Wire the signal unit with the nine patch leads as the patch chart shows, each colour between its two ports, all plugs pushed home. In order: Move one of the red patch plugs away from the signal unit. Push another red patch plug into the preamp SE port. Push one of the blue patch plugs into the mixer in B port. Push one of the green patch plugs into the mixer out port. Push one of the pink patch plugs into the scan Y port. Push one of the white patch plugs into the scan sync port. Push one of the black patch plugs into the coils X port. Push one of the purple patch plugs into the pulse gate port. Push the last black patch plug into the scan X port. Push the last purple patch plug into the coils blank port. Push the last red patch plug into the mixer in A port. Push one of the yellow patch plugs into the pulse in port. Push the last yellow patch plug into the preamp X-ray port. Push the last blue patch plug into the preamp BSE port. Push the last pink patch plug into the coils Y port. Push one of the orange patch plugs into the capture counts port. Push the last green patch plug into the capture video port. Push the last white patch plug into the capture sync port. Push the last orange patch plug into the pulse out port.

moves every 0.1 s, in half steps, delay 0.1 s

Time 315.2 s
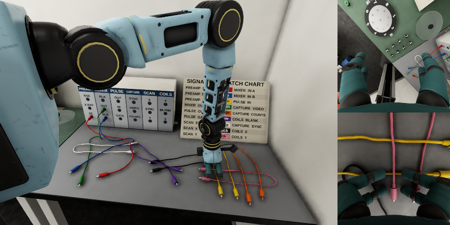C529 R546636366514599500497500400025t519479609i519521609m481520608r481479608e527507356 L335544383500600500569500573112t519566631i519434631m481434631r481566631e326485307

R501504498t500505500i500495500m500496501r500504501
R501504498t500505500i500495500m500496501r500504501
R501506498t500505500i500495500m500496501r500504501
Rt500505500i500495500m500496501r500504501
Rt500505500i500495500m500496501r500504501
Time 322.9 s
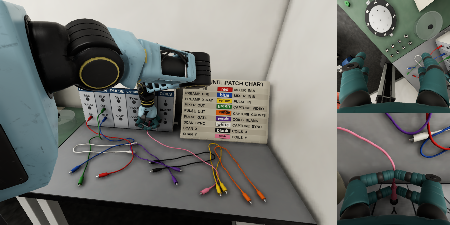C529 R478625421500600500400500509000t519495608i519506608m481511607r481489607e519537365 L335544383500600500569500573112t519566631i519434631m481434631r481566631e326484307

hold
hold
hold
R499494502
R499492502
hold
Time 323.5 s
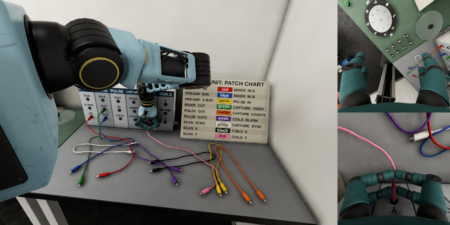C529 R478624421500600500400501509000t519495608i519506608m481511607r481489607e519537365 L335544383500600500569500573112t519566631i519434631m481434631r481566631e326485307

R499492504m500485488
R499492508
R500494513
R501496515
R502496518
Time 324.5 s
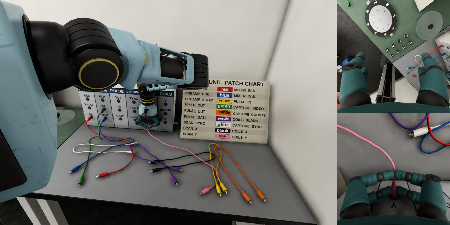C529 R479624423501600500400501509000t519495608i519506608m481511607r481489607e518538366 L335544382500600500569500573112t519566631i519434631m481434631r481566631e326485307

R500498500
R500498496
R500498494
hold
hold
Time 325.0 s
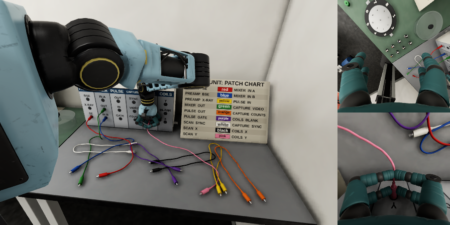C529 R478624423500600500400500509000t519495608i519506608m481511607r481489607e519537366 L335545383500600500568500573112t519566631i519434631m481434631r481566631e326485307

R500498496
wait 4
R500498494
hold
hold
hold
Rt500509492i500486487m500487489r500513490
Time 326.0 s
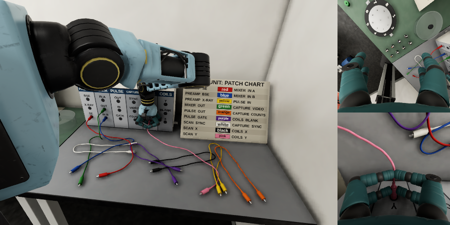C529 R479624423500600499400500508000t519495608i519506608m481511607r481489607e519537365 L335545383500600500568500573112t519566631i519434631m481434631r481566631e326484306

R500496496t500499497i500496494m500496495r500504496
Rt500488500i500510499m500506500r500494501
Ri500515501m500510502r500490502
R499496497t500487502m500510502r500489502
R501494498m500506502r500493502
R501486498t500496501r500498501
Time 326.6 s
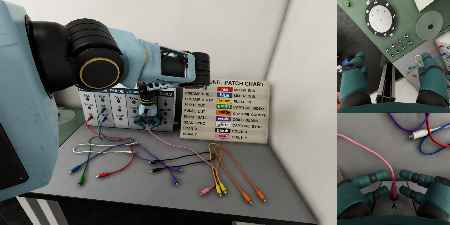C529 R479623422500600500400500509024t519480609i519520609m481521609r481479609e519537365 L335544383500600500569500573112t519566631i519434631m481434631r481566631e326484307

R500476494
R498464489
R496458477500496500500
R486464457500478500500
R475476440500456500500
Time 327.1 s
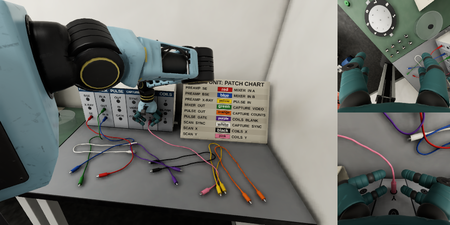C529 R478618421501600500400501507026t519479609i519521609m481521609r481479609e521533365 L335544383500600500569500573112t519566631i519434631m481434631r481566631e326484307

R474488443500424500500
R479496458500400500500
R484502473498386499500
R486504480498380499500
R487504484498378499500
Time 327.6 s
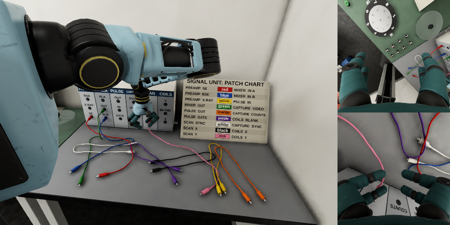C529 R474616412501600500418501443026t519479609i519521609m481521609r481479609e523528363 L335544383500600500569500573112t519566631i519434631m481434631r481566631e326484307

R487504484500376500500
R485504484500376500500
R485504484500378500500
R485506484501378498500
R485506484501378498500
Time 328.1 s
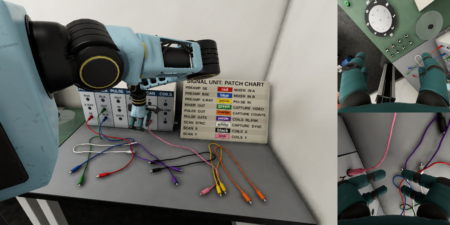C529 R471618409501600500491501400026t519479609i519521609m481521609r481479609e523529363 L335544383500600500569500573112t519566631i519434631m481434631r481566631e326484307

R485508484500376500500
R483506483500378500500
R482508485500378500500
R482508485500378500500
R481508487500376500500
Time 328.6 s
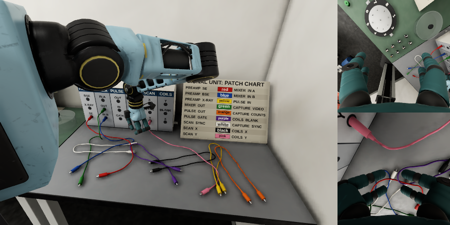C529 R468619406500600501564500424026t519479609i519521609m481521609r481479609e523531363 L335544383500600500569500573112t519566631i519434631m481434631r481566631e326484307

R481508487500376500500
R483508487502376501500
R483508487500378500500
R483510487500378500500
R483510489500378500500
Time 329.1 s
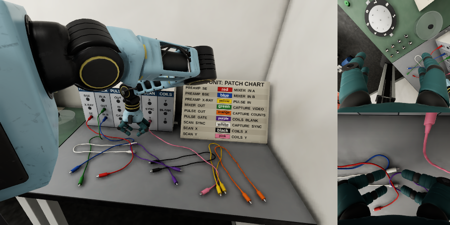C529 R464621404500600501600500501026t519479609i519521609m481521609r481479609e522533364 L335544383500600500569500573112t519566631i519434631m481434631r481566631e326484307

R485510490500378500500
R485510490500378500500
R485512490500378500500
R485512490500376500500
R488512493502378501500
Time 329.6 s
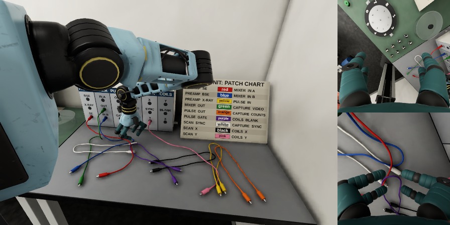C529 R461624402500600500557500582026t519479609i519521609m481521609r481479609e520537365 L335544383500600500569500573112t519566631i519434631m481434631r481566631e326484307

R489512494500380500500
R491514495500392500500
R491514495501410498500
R495512496501436498500
R497508497500462500500
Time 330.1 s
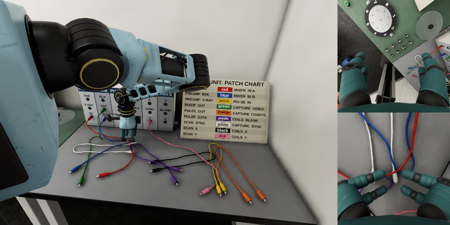C529 R459627402500600500488500599026t519479609i519521609m481521609r481479609e518539366 L335544383500600500569500573112t519566631i519434631m481434631r481566631e326484307

R499504497500482500500
hold
hold
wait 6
Rm500495503r500505503
hold
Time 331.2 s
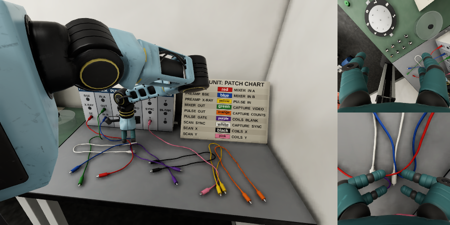C529 R459628402500600500480500598026t519479609i519521609m481521610r481479609e518540366 L335544383500600500569500573112t519566631i519434631m481434631r481566631e326484307

hold
Rm500495503r500505503
Rm500495503r500505503
Rm500495502r500505502
Rm500495502r500505502
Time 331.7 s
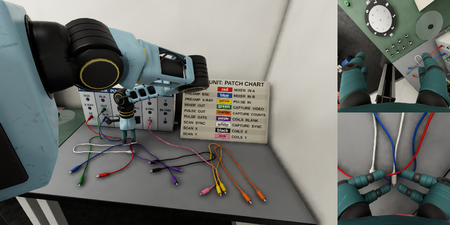C529 R459628402500600500480500598026t519479609i519521609m481513615r481487614e518539366 L335544383500600500569500573112t519566631i519434631m481434631r481566631e326484307

Rm500495502r500505502
Rm500495502r500505502
Rm500495502r500505502
Rm500495502r500505502
Rm500495501r500505501
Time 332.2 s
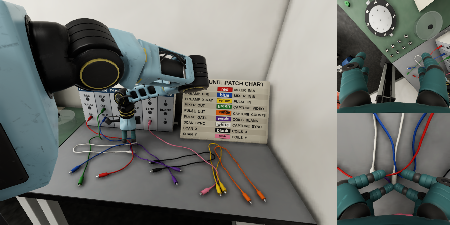C529 R459628402500600500480500598026t519479609i519521609m481507618r481493618e518539366 L335544383500600500569500573112t519566631i519434631m481434631r481566631e326484307

Rm500494501r500506501
Rm500494501r500506501
R498500499m500494501r500506501
R497502501500502500500m500494501r500506501
R496506500500504500500m500494501r500506501e493504506
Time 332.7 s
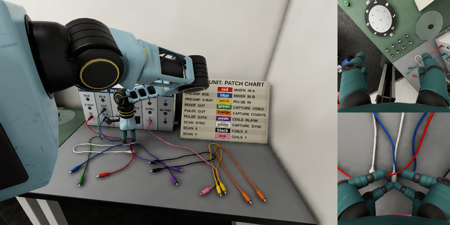C529 R459628402500600500480500598026t519479609i519521609m481506623r481494623e518540366 L335544383500600500569500573112t519566631i519434631m481434631r481566631e326484307

R496506499m500494501r500506501
R498508499502504501500m500495501r500505501
R498506499m500497502r500503502
R499508497m500498502r500502502
R499498497r500502501
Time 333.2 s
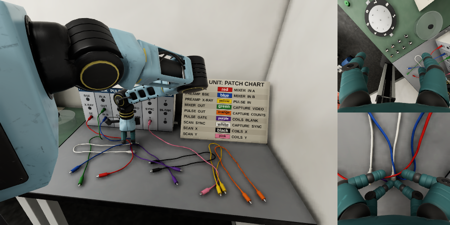C529 R458629402500600500483500598026t519479609i519521609m481507629r481494628e517540366 L335544383500600500569500573112t519566631i519434631m481434631r481566631e326485307

hold
Rm500497499r500504500
Rr500505500
Rm500497499r500507499
Rm500498499r500508497
